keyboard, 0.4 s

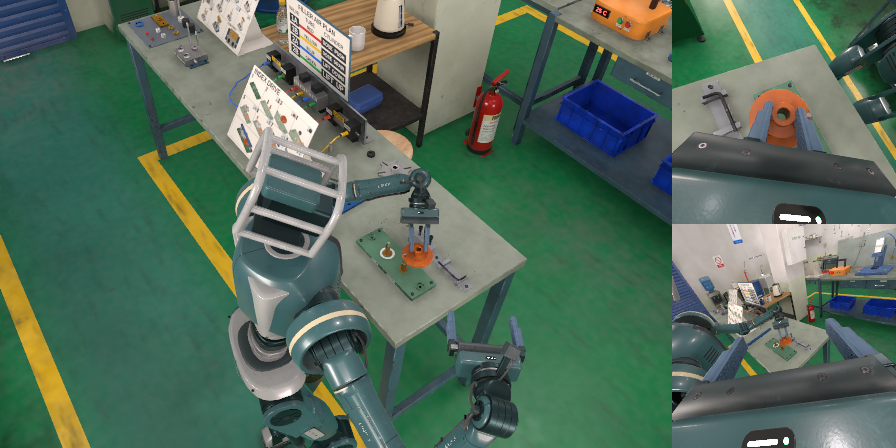R 301 972 628, 9 13 99, 100 1 -9, 110. L 270 1352 1134, -1 70 -71, -100 0 2, 31. Base. Camera 1467, 1 74 67, 100 -1 0

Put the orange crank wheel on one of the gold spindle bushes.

L> a30 r3 s2 e13 x31
